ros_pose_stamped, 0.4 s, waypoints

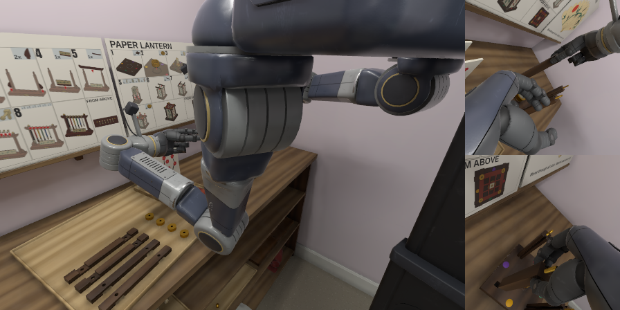R 631 -62 264, 3 2 -100, 55 -84 0, 17, tips 15 30 124, 23 62 125, 6 62 125, -10 43 56, -22 42 51. L 480 92 257, -31 -95 -4, -94 30 18, 34, tips 15 -22 124, 24 -71 125, 6 -71 125, -10 -40 66, -21 -39 59. Base. Camera -128 366 498, 76 -50 -41, -54 -84 3
right_pose: {position: {x: 0.6312, y: -0.0615, z: 0.2643}, orientation: {x: -0.959, y: -0.284, z: -0.018, w: 0.007}}
right_gripper: {position: 0.0169}
right_thumb: {thumb_x: 0.0145, thumb_y: 0.0300, thumb_z: 0.1241}
right_index: {index_x: 0.0231, index_y: 0.0619, index_z: 0.1250}
right_middle: {middle_x: 0.0057, middle_y: 0.0619, middle_z: 0.1253}
right_ring: {ring_x: -0.0100, ring_y: 0.0430, ring_z: 0.0555}
right_little: {little_x: -0.0220, little_y: 0.0420, little_z: 0.0507}
left_pose: {position: {x: 0.4795, y: 0.0923, z: 0.2572}, orientation: {x: 0.475, y: -0.542, z: 0.355, w: 0.595}}
left_gripper: {position: 0.0337}
left_thumb: {thumb_x: 0.0147, thumb_y: -0.0224, thumb_z: 0.1241}
left_index: {index_x: 0.0237, index_y: -0.0710, index_z: 0.1252}
left_middle: {middle_x: 0.0065, middle_y: -0.0711, middle_z: 0.1254}
left_ring: {ring_x: -0.0101, ring_y: -0.0401, ring_z: 0.0661}
left_little: {little_x: -0.0210, little_y: -0.0394, little_z: 0.0594}
base: {forward: 0.0000, left: 0.0000, turn_left: 0.000}

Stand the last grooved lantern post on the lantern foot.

right_pose: {position: {x: 0.6462, y: -0.0640, z: 0.2323}, orientation: {x: -0.981, y: -0.195, z: 0.001, w: -0.001}}
right_gripper: {position: 0.0024}
right_thumb: {thumb_x: 0.0159, thumb_y: 0.0459, thumb_z: 0.1192}
right_index: {index_x: 0.0222, index_y: 0.0545, index_z: 0.1232}
right_middle: {middle_x: 0.0055, middle_y: 0.0536, middle_z: 0.1220}
right_ring: {ring_x: -0.0101, ring_y: 0.0428, ring_z: 0.0556}
right_little: {little_x: -0.0216, little_y: 0.0420, little_z: 0.0507}
left_pose: {position: {x: 0.4795, y: 0.0927, z: 0.2576}, orientation: {x: 0.475, y: -0.542, z: 0.355, w: 0.595}}
left_thumb: {thumb_x: 0.0148, thumb_y: -0.0223, thumb_z: 0.1241}
left_index: {index_x: 0.0236, index_y: -0.0707, index_z: 0.1252}
left_middle: {middle_x: 0.0064, middle_y: -0.0712, middle_z: 0.1254}
left_ring: {ring_x: -0.0102, ring_y: -0.0401, ring_z: 0.0659}
left_little: {little_x: -0.0206, little_y: -0.0394, little_z: 0.0595}
base: {forward: 0.0004, left: -0.0002, turn_left: 0.000}
